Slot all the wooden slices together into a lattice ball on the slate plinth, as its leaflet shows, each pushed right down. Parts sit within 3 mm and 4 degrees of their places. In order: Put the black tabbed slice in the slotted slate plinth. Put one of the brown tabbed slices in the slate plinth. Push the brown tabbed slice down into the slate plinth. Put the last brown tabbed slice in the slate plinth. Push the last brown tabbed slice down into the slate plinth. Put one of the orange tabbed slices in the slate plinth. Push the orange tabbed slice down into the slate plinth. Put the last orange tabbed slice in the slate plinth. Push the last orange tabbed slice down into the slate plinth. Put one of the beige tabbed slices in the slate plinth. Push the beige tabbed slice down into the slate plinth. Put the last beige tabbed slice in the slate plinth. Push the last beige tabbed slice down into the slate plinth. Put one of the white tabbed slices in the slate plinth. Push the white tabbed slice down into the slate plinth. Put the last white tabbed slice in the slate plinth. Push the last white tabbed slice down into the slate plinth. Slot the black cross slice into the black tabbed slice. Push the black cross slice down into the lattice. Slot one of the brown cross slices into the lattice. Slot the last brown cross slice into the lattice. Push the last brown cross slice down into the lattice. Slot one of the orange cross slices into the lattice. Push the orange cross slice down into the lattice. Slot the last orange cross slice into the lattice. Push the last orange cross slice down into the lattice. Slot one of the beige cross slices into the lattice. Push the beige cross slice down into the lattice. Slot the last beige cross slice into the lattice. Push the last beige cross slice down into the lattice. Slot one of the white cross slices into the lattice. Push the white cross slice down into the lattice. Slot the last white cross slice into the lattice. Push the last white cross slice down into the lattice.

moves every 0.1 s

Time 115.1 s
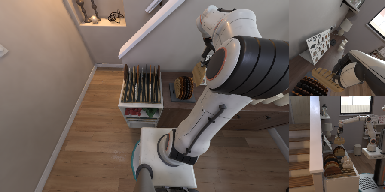C557 R609615389496600499600503497000t521556677i533578678m509577678r485561580l469559572e549535287

R531500501501501499500
R511499499
hold
hold
hold
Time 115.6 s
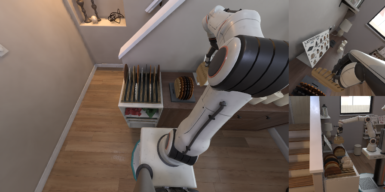C557 R615615389497600500600503497000t521556677i533578678m509577678r485561580l469559572e551535289

hold
R500499500
R499499500
hold
hold
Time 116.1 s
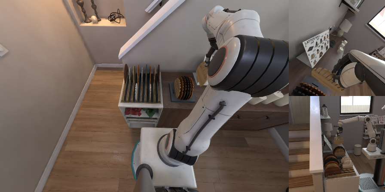C557 R615615390498600500600502497000t521556677i533578678m509577678r485561580l469559572e551535289

hold
R498517502500497501500
R497535504500495501500
R497543503500496500500
R497540501
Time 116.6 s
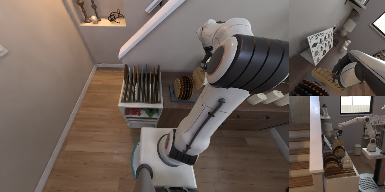C557 R613629391497600499600503502000t521556677i533578678m509577678r485561580l469559572e552536291

R498540499501499500500
R499542498
R499541499
R499537499
R499528499
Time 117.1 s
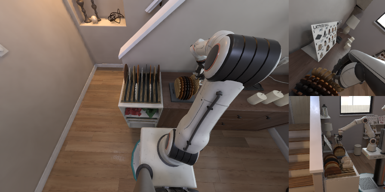C557 R613649391496600500600504503000t521556677i533578678m509577678r485561580l469559572e554539297

R499519498
R499513499
R500511499
R500506499
hold
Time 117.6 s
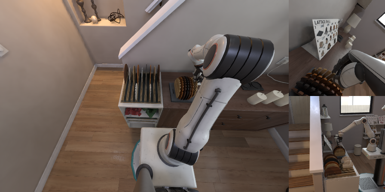C557 R613658391496600500600504503000t521556677i533578678m509577678r485561580l469559572e555540300

hold
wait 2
R500500498
R500501498
R500502498
R500502499
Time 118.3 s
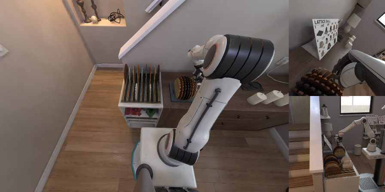C557 R613658391496600500600504503000t521556677i533578678m509577678r485561580l469559572e555541301

R500503499
R499503499
R499502499
hold
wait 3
R500500499
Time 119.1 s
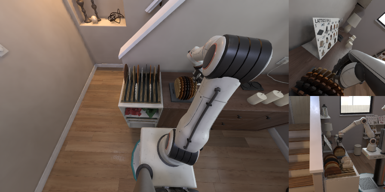C557 R612660391496600500600504503000t521556677i533578678m509577678r485561580l469559572e555541301

R499501499499500499500
R499502499
R498501500
hold
R500499499
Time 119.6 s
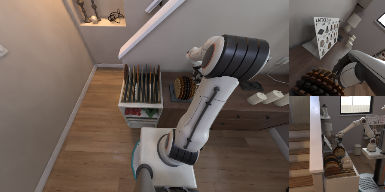C557 R612661391497600499600503503000t521556677i533578678m509577678r485561580l469559572e555541302

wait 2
Rt500510496i499495498m500496498
Rt500503499i500498499m500499499
Rt500499500i500501500m500501500
Rt500499500m500501500
Rt500498500i500502500m500502500
Rt500498500i500502500m500502500
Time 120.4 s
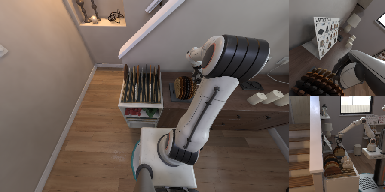C557 R612661391497600499600503503005t521554677i534580678m509579678r485561580l469559572e555541302

Rt500498500i500503500m500502500
Ri500501500m500502500
Ri500499500
R499494499
R499488499r501500500l499500500
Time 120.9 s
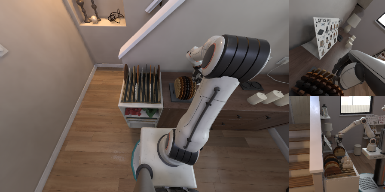C557 R612659391497600499600503503008t521552677i533581678m509581678r485561580l469559572e555541302

R500485499500501499500r501499501l499499501
R501488498500501498500i500501500r501498506l500497504
R503495498500503496500t500499500r500498505l501499504
R504501498500504494500r499498509l502498507
R503505498500503496500l501499504
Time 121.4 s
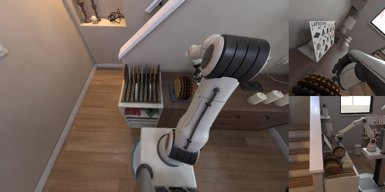C557 R614656391503600500600497498009t521551677i533581678m509581678r486559586l469557577e554541301

R501507499r500499507
R500506499r500500503l500500502
R499504499r500500503l501500502
Rl501500502
Rl501500502
Rl500500502
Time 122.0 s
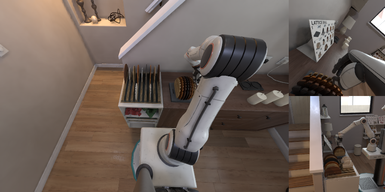C557 R614658391504600500600496498008t521552676i534581678m509581678r486558594l470556583e554541303

Rl500500502
R500501499l500499502
R500498499t500496500i500502500m500502500
R500482498
R497466498t501496500l501500500
R482465498t501500500
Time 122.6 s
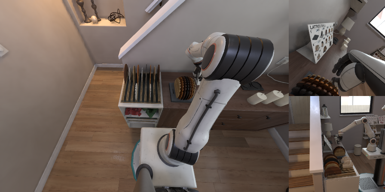C557 R613649391504600500600496497014t521548676i534583678m509583678r486558594l470555585e553540299

R466477497t500501500
R455490497500500500500
R450499496
R448503496
R448504496
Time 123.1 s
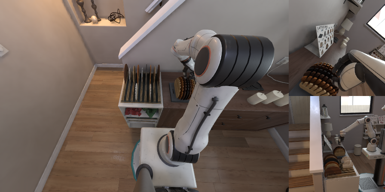C557 R588646389505600501600495498013t521549676i534583678m509583678r486558594l470555585e545537294

R448503496
R447504496
R447504496
R448504496
R447503496
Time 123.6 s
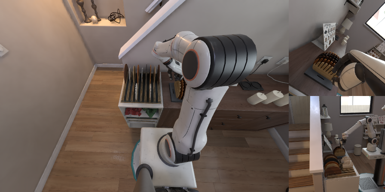C557 R559648387506600501600494497013t521549676i534583678m509583678r486558594l470555585e538537293

R447503496
R447504496
R448504496
R448504496
R447503496
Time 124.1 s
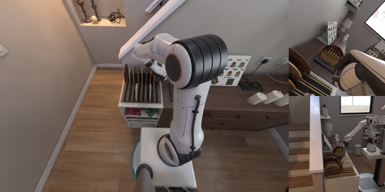C557 R533650386506600500600494497013t521549676i534583678m509583678r486558594l470555585e530539297

R448504496
R448504495
R448504495
R449504496
R451505496
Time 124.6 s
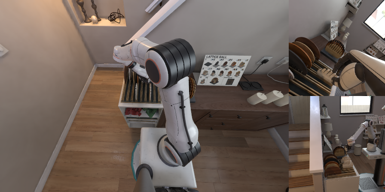C557 R502652383506600500600494497013t521549676i534583678m509583678r486558594l470555585e518544301

R452507496
R455511496
R462513496
R477509497
hold
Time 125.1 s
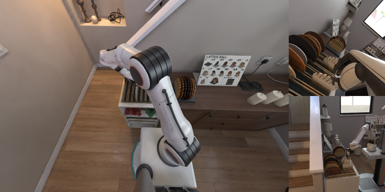C557 R484657382506600500600494497013t521549676i534583678m509583678r486558594l470555585e507551306

hold
R501499499
hold
hold
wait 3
R502506499
